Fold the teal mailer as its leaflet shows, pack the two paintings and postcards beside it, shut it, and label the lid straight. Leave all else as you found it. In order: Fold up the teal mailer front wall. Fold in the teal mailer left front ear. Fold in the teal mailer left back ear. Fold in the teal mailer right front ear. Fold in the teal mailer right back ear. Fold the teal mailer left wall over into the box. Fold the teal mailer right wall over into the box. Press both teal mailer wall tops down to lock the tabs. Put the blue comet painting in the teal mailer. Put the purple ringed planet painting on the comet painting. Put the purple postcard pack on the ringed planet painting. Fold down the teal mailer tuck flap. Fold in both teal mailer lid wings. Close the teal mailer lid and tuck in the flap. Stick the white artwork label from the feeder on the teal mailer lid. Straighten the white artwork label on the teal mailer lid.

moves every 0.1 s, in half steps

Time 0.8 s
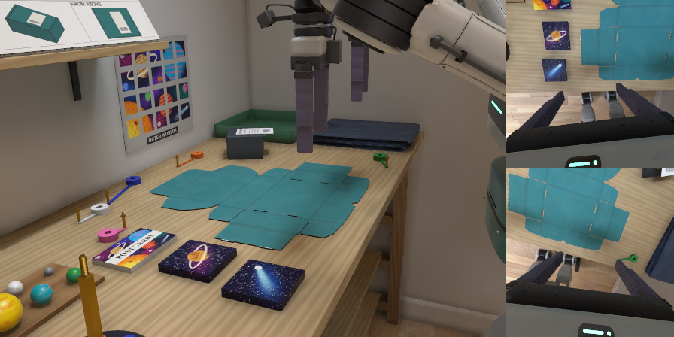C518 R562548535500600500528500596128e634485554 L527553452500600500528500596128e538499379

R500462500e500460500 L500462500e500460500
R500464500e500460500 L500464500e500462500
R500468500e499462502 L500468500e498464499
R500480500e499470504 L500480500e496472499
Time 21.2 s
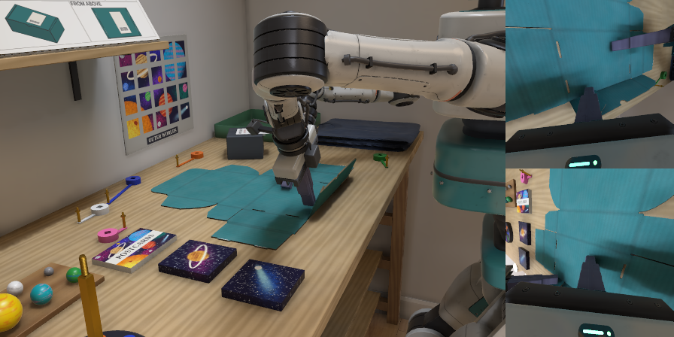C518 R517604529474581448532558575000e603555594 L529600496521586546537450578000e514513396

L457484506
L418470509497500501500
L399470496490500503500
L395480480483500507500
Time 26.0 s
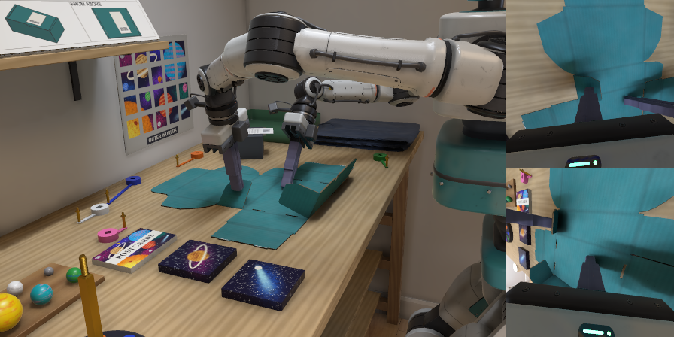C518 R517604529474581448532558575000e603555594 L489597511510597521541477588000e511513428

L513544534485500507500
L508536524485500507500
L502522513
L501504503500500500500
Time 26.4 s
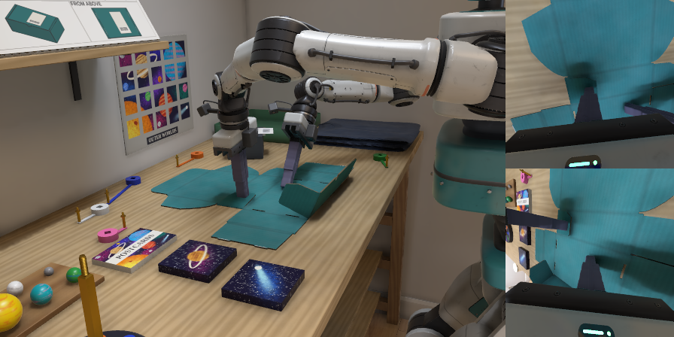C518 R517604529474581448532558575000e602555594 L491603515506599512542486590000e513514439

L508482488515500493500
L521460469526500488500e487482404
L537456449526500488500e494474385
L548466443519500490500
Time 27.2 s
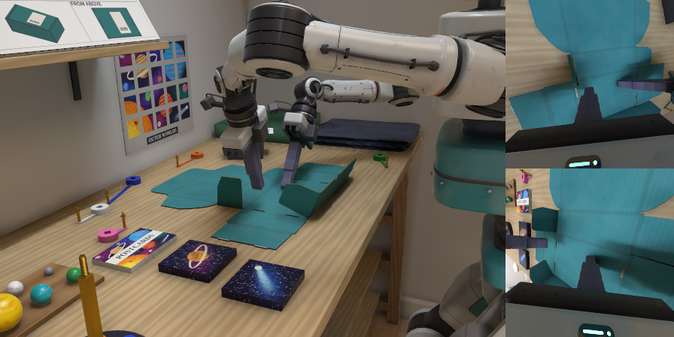C518 R517604529474581448532558575000e603555594 L501593504514594531540466585000e511510413

hold
hold
hold
hold
hold
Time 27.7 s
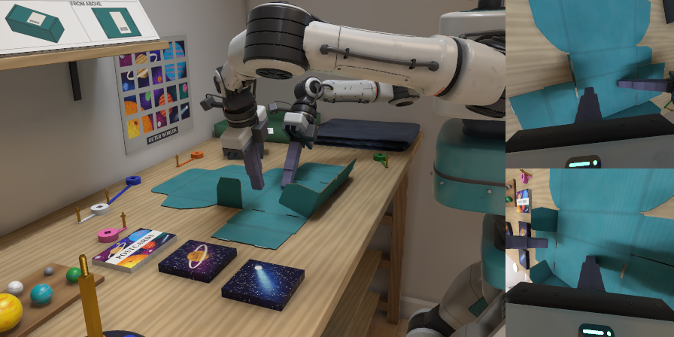C518 R517604529474581448532558575000e603555594 L501594504514594531540466585000e511510413

R500498494502502494540 L494500457508500496500
R499464496503506492540 L493498413516500491500
R505440493505522487540 L493496394520500490500
R519436494507540479540 L498496397520498490500
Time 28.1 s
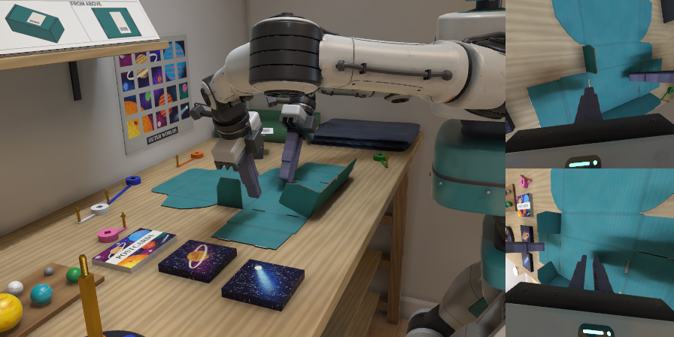C518 R517597528475584451541555573027e600551594 L499593488518590541538455581000e515514394

R527452495512550472539 L498504399517492487500e548526396
R531464492513554469500 L493508400514486486500
R534468489511556468500 L492514404510480482500
R538470488511556470500 L493518406507474479500
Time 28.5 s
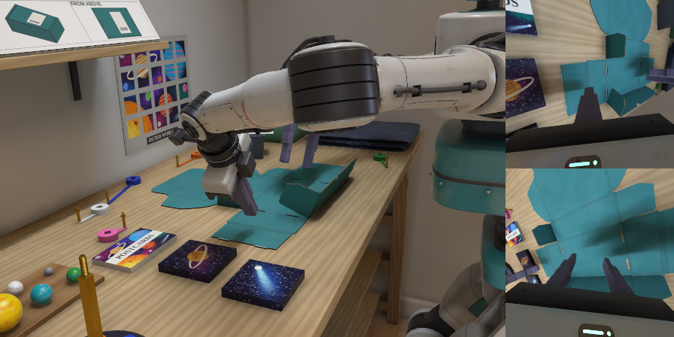C518 R524587526479592468577536553066e595543594 L498594466523582553524443578000e526521372

R541474485511558474500 L492520408507470481500
R543480481513560481500 L494518415506472483500
R547490476511562493500 L495512447502484488500
R551498471512562502500
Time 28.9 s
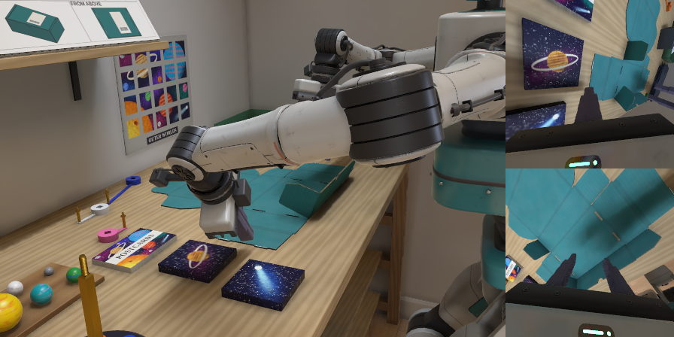C518 R533583522480597486597522515066e588538591 L496598449522576561502437578000e536525362

R553506470511562510500
R554510468513562517500e459480466 L499500502500500500500
R556512467514560520500e442452448 L500500500
R553512470512556519500e436438435
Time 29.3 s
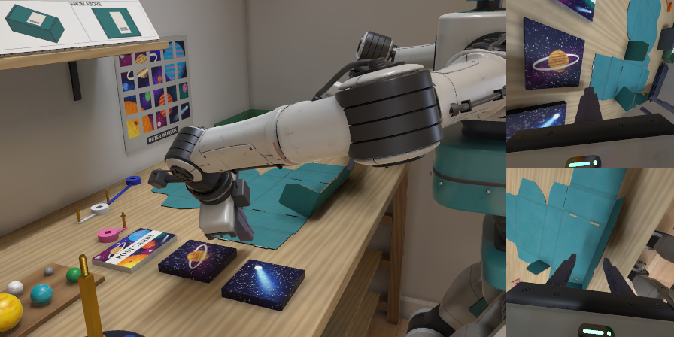C518 R545584515467594508590534473066e579532583 L496598450522576561501438578000e536524362

R531508484507536511500e458456451
R510504495e486486485
hold
R500500500
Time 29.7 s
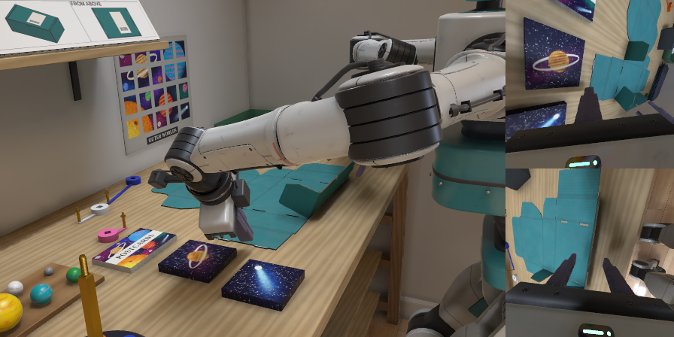C518 R549585513464592517583540461066e573527576 L496598450522576560501438578000e536525362

hold
hold
L502500501
hold
hold
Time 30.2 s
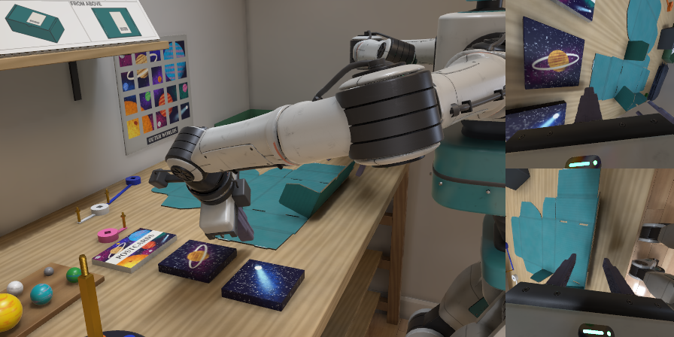C518 R549585513465592517583539461066e573527576 L497598450522576560501438578000e536525362

hold
R492526506501500503460e502490505 Le498500499
R481548510501500503460e506494506
R481546510500500500460e506506508 Le497494501
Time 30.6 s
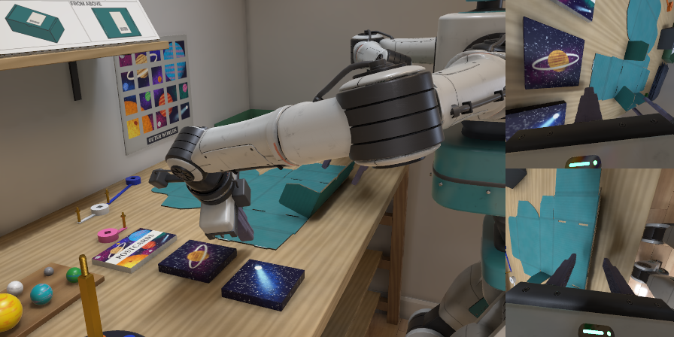C518 R547591514464592517583540461066e574526577 L497598450522576560501438578000e536525362

R487532508500500500500 L501500503
R492516504499500502460
R499506502500500500473
hold
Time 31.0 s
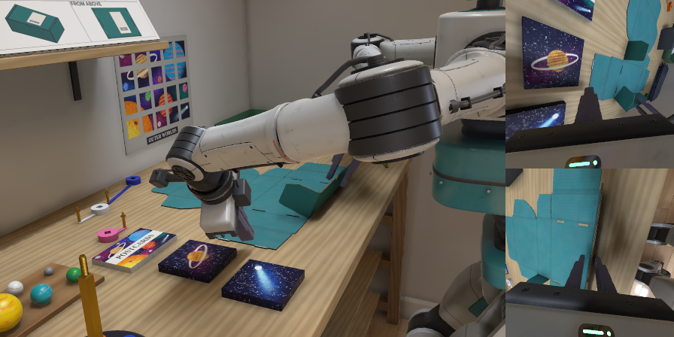C518 R546595515464592517583540461014e574528578 L497598450522576560501438578000e536524362

hold
hold
hold
R500486500497500503500 L500510500
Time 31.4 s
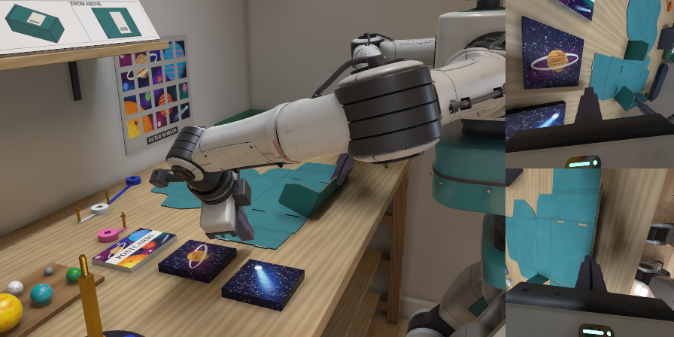C518 R546595515464592517583540461003e574528578 L497598450522576560501438578000e536524362

R500474500492500504500 L501518503
R500468500490500503500 L504520508
R498466499492500504500 L505518515
R500478500 L513514528499504502500
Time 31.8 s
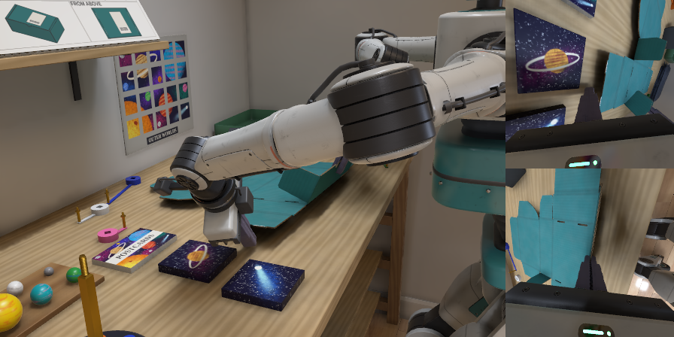C518 R546588515461591512582540458003e577525582 L498602452523577560502438578000e535525363

R500496500 L518506540501506504500
R500516500503500499500 L515498535502506505500
R500532500507500498500 L508492520501504503500
R497538497507500498500 L507482515501504503500
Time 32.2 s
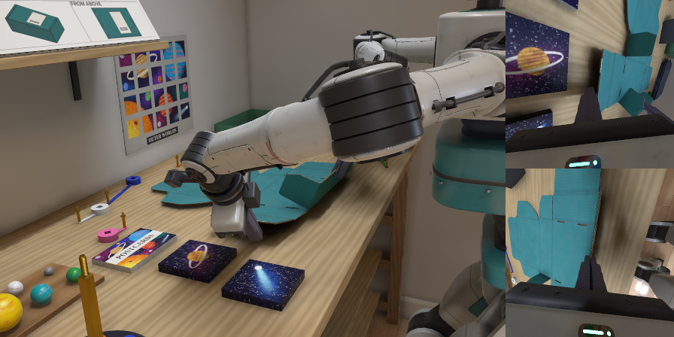C518 R546592515463591516582540460003e576526580 L500601459523577560507437578000e532525365

R497534497505500498500 L509470518501506503500
R498520499 L512458521501508503500
L512452526502508505500
L512448532502510505500
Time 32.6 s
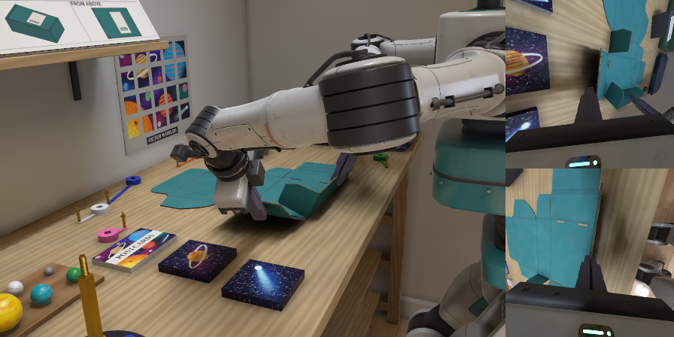C518 R546595515463591517583541461003e574528578 L503592464524577560513437576000e532523366

L514448537502512505500e489478513
L517450547499514508500
L522456552496516511500
L524464557491516514500
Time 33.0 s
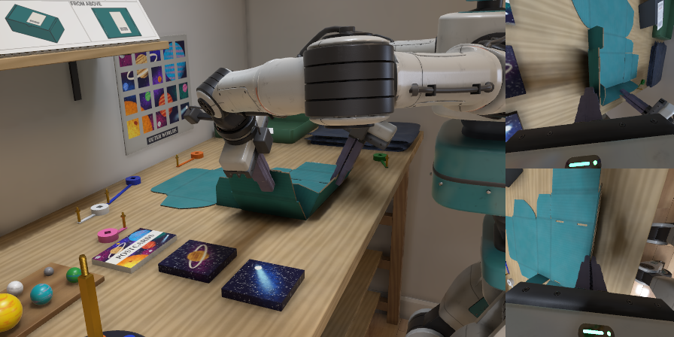C518 R546595515463591517582541461003e574528578 L507582472525579556524439575000e528518371

L522470552487514512500
L508468520484506509500
L491460484483496507500
R502506501 L482454462481490506500
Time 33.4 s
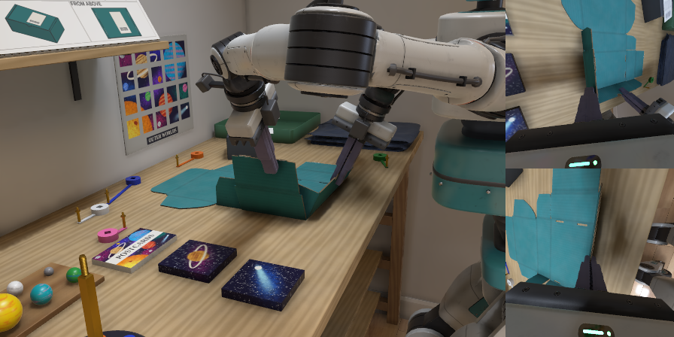C518 R546595515463591517582541461003e574528578 L508573476520588544532452582000e524511377

L481454457480488503500
L489470473487492502500
hold
L498500499498500499500
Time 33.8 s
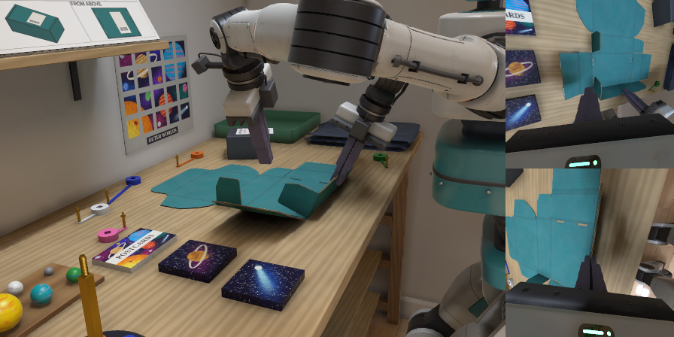C518 R546595515463591518582541461003e574528578 L506568471516591538529459587000e525507377

hold
hold
R500500500500500500500
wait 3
R500500500500500500514
hold
hold
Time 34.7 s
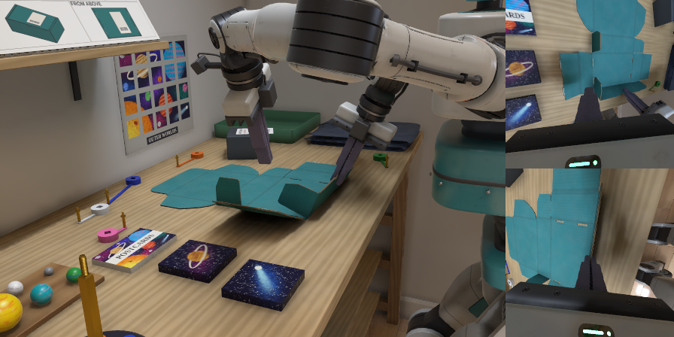C518 R546595515463591518582541461003e574528578 L506568471516591537529460587000e525507377

hold
R500498500 L501502503
R510476495499500497500 L510508531499504502500
R522448491499498497500 L518514568496508505500
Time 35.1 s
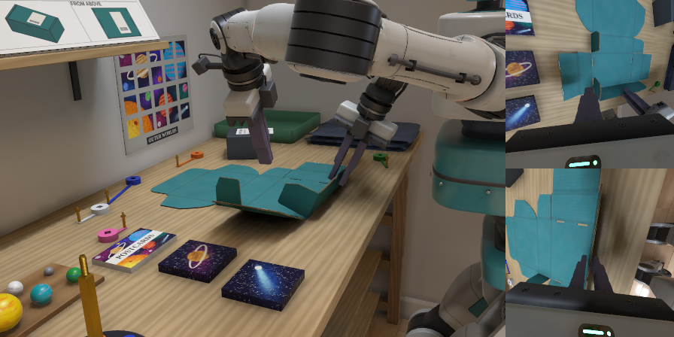C518 R546593514464592517583540461017e574527578 L507569474516591537530460587000e524507379

R527450501494480498500e525460532 L522520588494510506500
R526468518487458493500e569474580 L523524591495510507500
R523486525481446487500e604498603 L526532588496508505500
R524496528476442483500 L526542581499506504500e476500579
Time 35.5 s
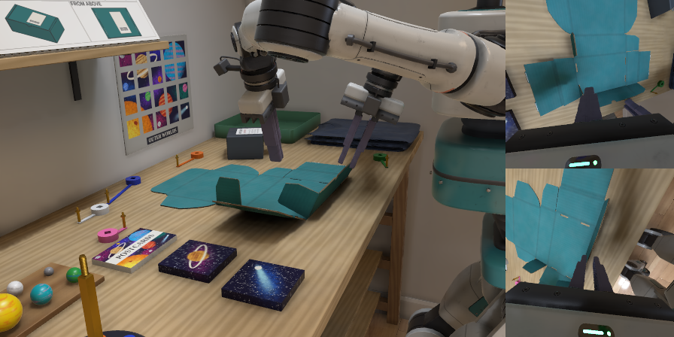C518 R551585516465594504591535477017e587522591 L511573491515593532537464586000e516503398

R522496529478440490500 L525552573499504502500e480506574
R521496531482440498500 L528560565e482514568
R524500534485440499500 L526568558e485520565
R525504537485438499500 L522570552
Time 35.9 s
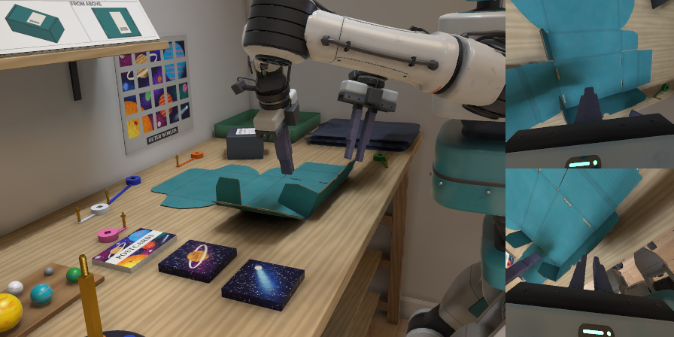C518 R557585524477593473594529519017e614526605 L518588508515594530540466585000e512506415

R528512540490438505500 L515568535
R531518545495440515500 L509562516
R530524547498442523500 L505554504
R529530549502444530500 L503546499
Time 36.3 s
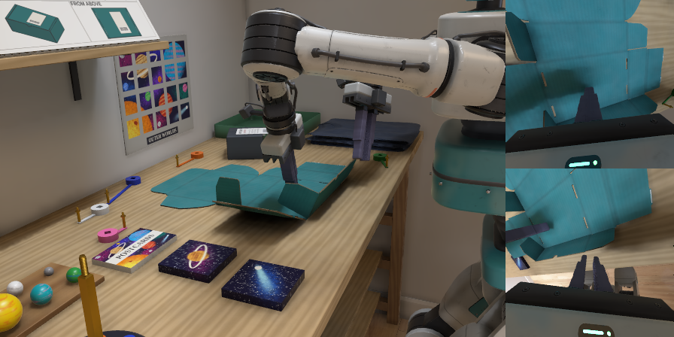C518 R564588533484590459573539556017e633530608 L521602513515594531540466585000e511512421

R529532549503444533500 L503538499
R530532547503446533500 L506534496
R518524532503464522500 L506536496
R505510515
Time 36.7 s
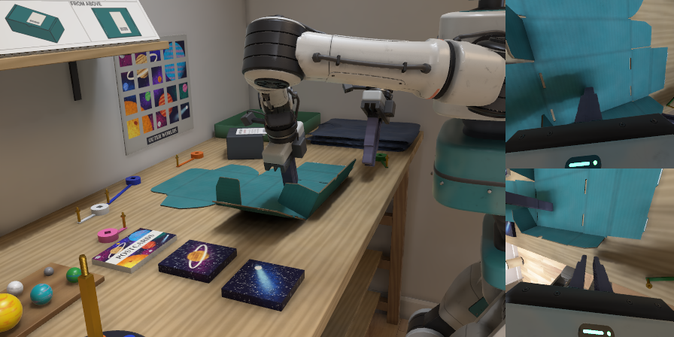C518 R570595542479586454538550577017e650529607 L521604513514594532540465585000e510514421

R499502504502498501500
hold
R496500501500500500484
R470502506
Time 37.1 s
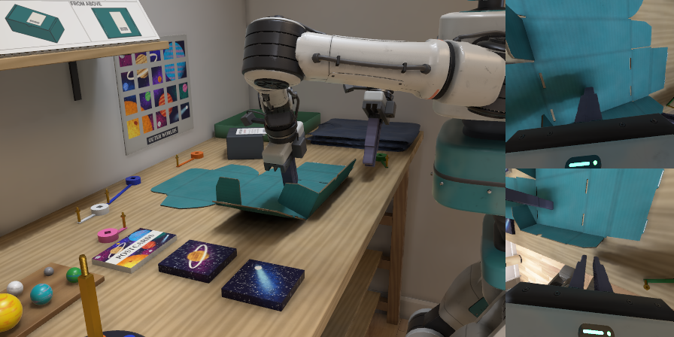C518 R570595543479587455537550578017e651529607 L521604513514594532540465585000e510514421

R438504512501500503500
R419502512
R413500505e420508504
R418502486
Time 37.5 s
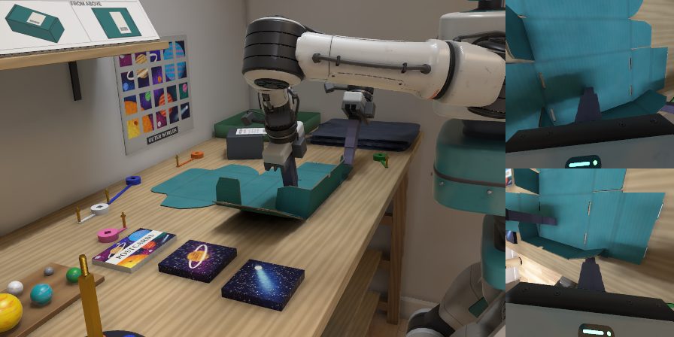C518 R555595545479587455537550578000e636532608 L521604513514594532540465585000e510514421

R427504461
R446508443
R462512433
R483522435
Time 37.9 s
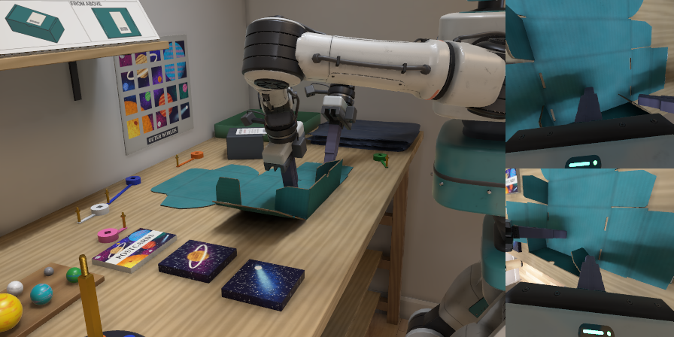C518 R543596533479587455537550579000e619535606 L521604513514594532540465585000e510514421

R502528446
R509520469
R501508490
R476490521
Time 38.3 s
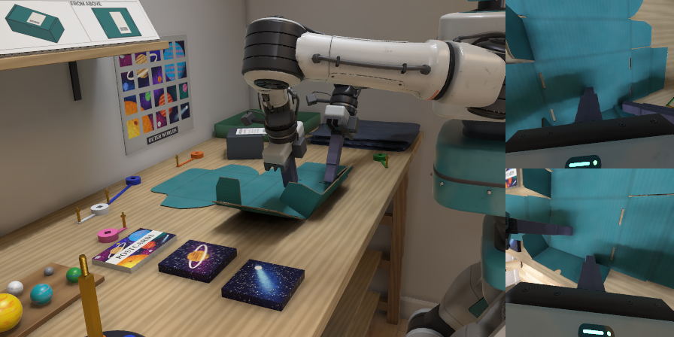C518 R543600526478587455537550579000e615537604 L521604513514594532540465585000e510514421

R444472550
R433468576506500496500
R441474589515500493500
R454486600523500489500e465470490
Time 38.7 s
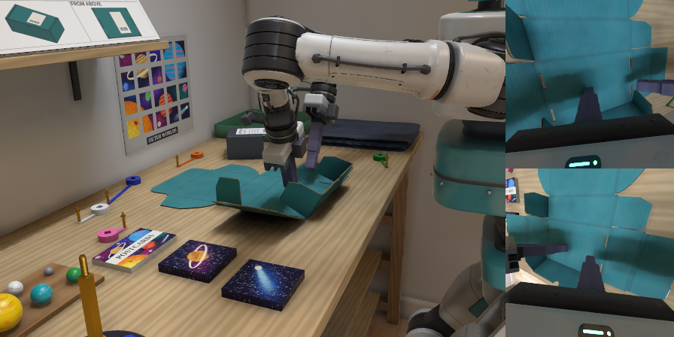C518 R533594538480589458538547580000e610534603 L521604513514594532540465585000e510514421

R466496609530500487500e467464491
R468510608535502485500 Le499510508
R466520601536502483500
R463530593538500484500
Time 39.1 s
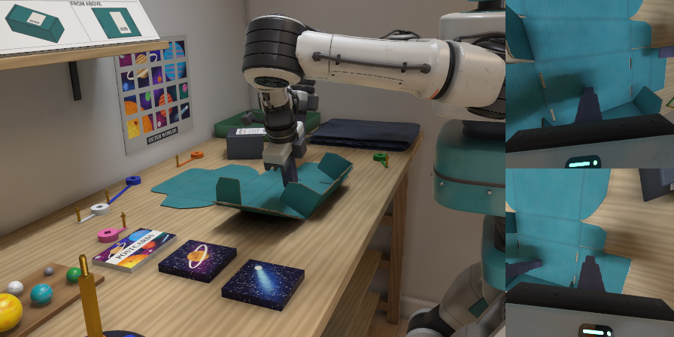C518 R524595563492598482542520588000e601528600 L521604513514594532540465585000e510514421

R464538585538500484500
R474526556525500490500
R488512523
R496506505504500501500
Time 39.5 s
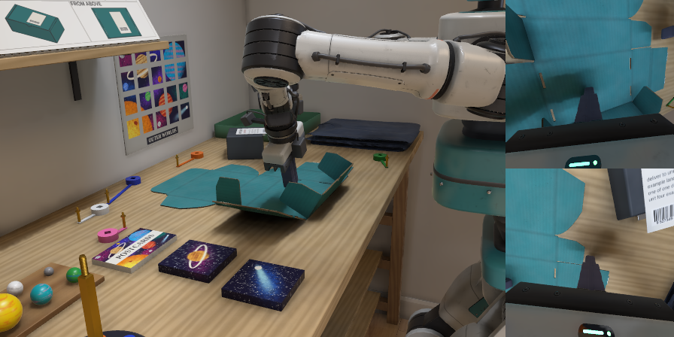C518 R519599575500600499543501590000e592527595 L521604513514594532540465585000e510514421

hold
hold
hold
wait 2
R495506502
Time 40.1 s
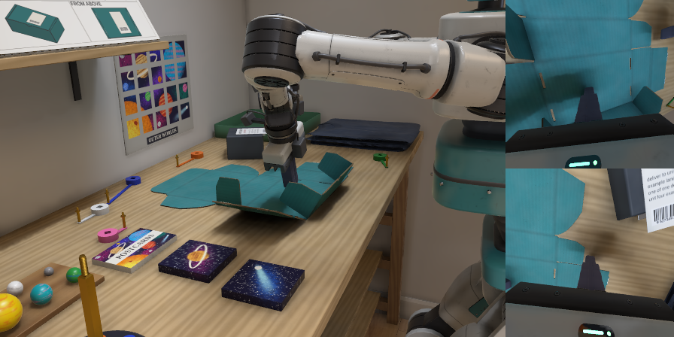C518 R519600575499600500543500590000e592527595 L521604513514594532540465585000e510514421

hold
hold
R497506501
R497518501
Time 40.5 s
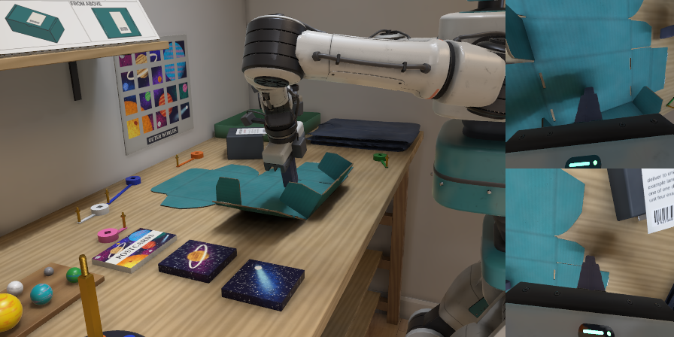C518 R519600575499600500543500590000e592527594 L521604513514594532540465585000e510514421

R496530501
R496528499
R496518499
R496510494
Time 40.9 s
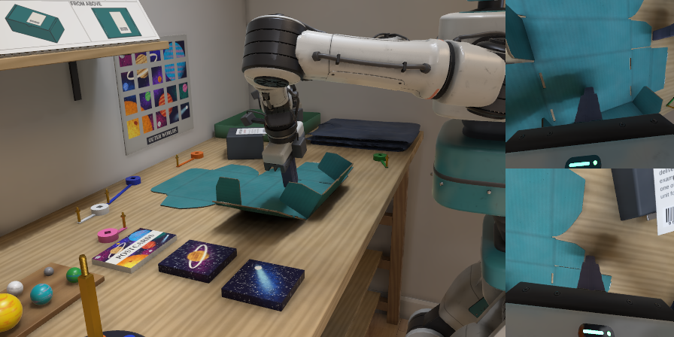C518 R519605575499600500543500590000e591529594 L521604513514594532540465585000e510514421

R493504489
R493500491
R494496494
R494488494
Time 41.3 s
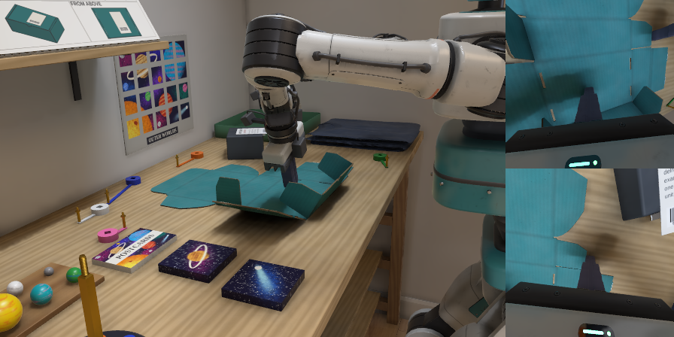C518 R518605574499600501543499590000e590529593 L521604513514594532540465585000e510514421

R493480491
R491474488
R489468483
R487466478
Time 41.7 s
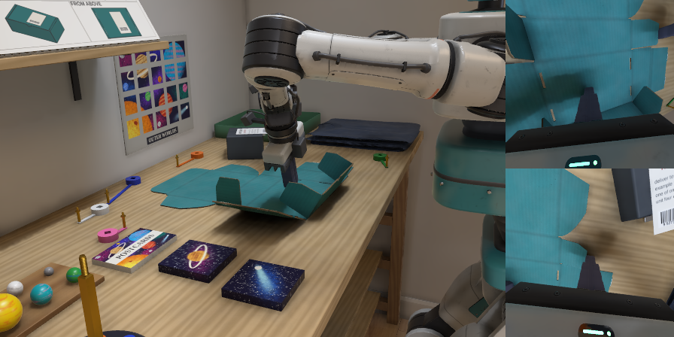C518 R518599573500600501543499590000e589527593 L521604513514594532540465585000e510514421

R487470478
R497496501
R510528527
R511550529
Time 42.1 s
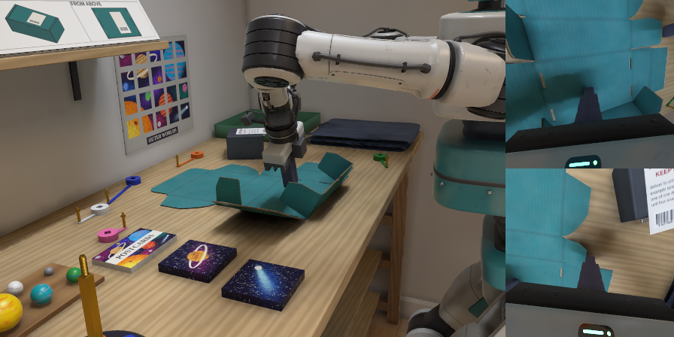C518 R518598573499600501543500590000e590526593 L521604513514594532540465585000e510514421

R502552511
R492536493
R489512483
R491494484
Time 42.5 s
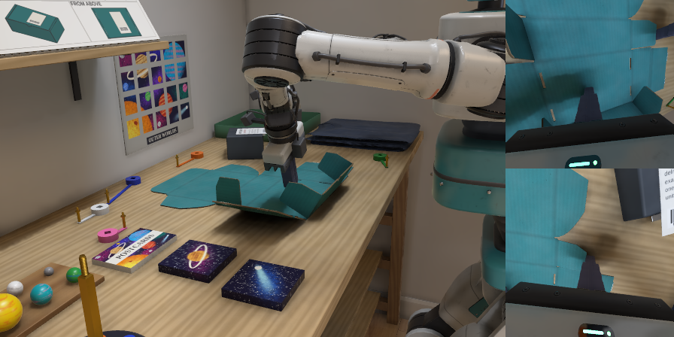C518 R518605574499600501543500590000e590530593 L521604513514594532540465585000e510514421

R491482482
R488474479495500502500
R487470472490500503500
R482468462485500505500
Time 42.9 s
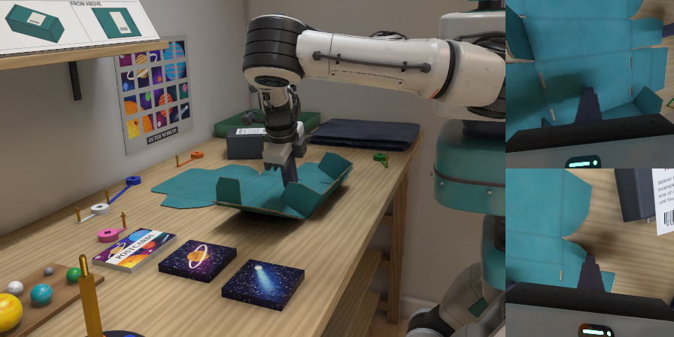C518 R517599571498600499543502590000e589527593 L521604513514594532540465585000e510514421

R476470453480498508500
R472476441478498509500
R471484439480500510500
R467496433478500509500
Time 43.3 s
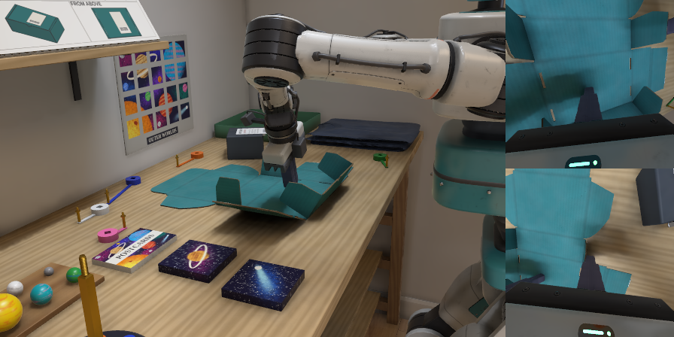C518 R512593561493599486542515589000e588528592 L521604513514594532540465585000e510514421

R465516430480500508500
R469536442495500502500
R476546455510500495500
R482544468515500493500
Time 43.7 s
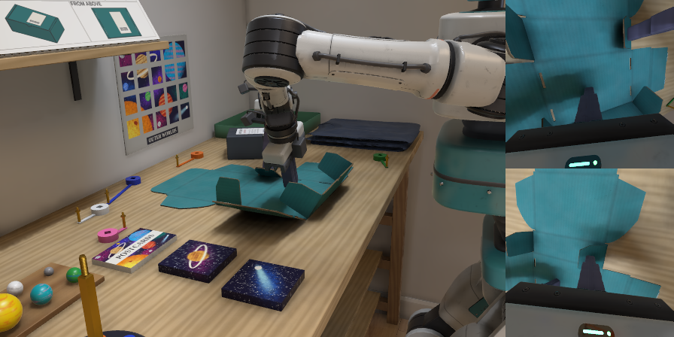C518 R506597547489597479541523588000e582531586 L521604513514594532540465585000e510514421

R487534476515500493500
R491520488
hold
hold
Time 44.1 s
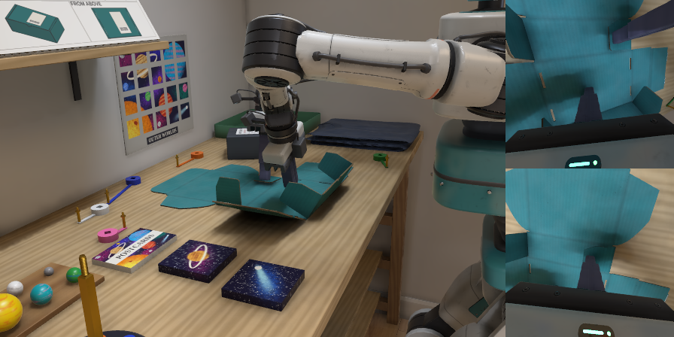C518 R504603543494599488542514590000e577532580 L521604513514594532540465585000e510514421

hold
R506478519497500501500
R512450532492502504500
R514438537493506502500
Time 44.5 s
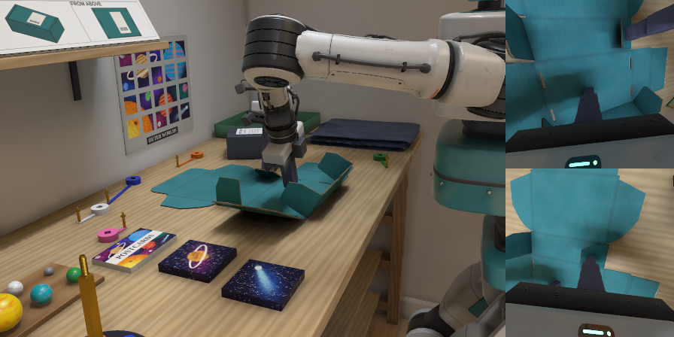C518 R506595547491598484543518588000e580530584 L521604513514594532540465585000e510514421

R515444531498510499500
R512454521504518495500
R508464513508526490500
R507470509510528489500
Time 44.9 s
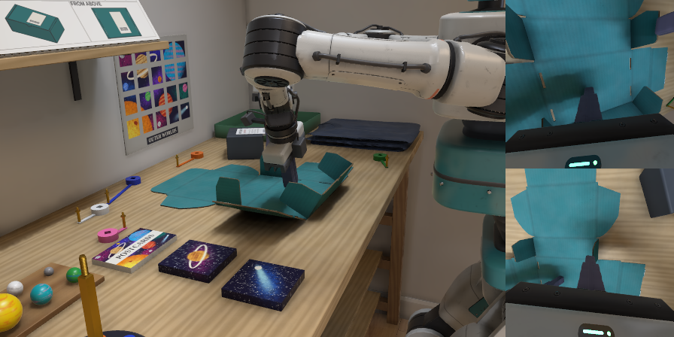C518 R508586551493599488555514583000e582524587 L521604513514594532540465585000e510514421

R507476509512526491500
R504486508506516494500
hold
hold
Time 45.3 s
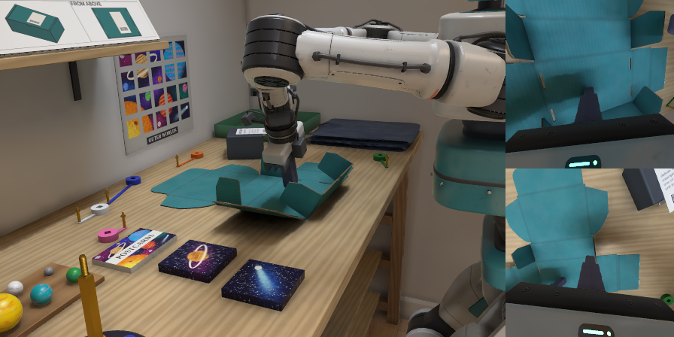C518 R510582552496600494565507576000e581521585 L521604513514594532540465585000e510514421

hold
hold
R501502504501524496540e497490497 L502534494
R504502506503548492540 L498534493
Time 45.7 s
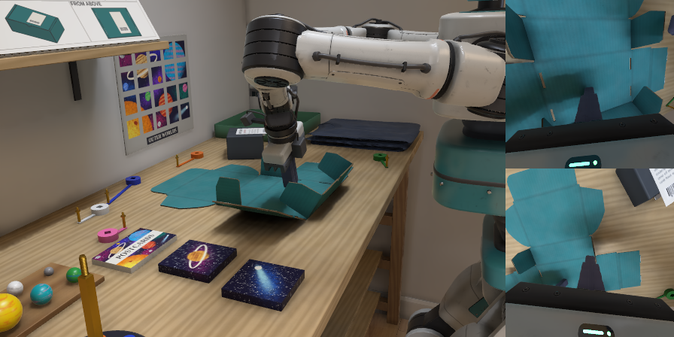C518 R510582553497600495574505567000e581520585 L521604513514594532540465585000e510514421

R504502506503556491540
R504502508501556490540
R504502508501556492540
R504502506503556492540
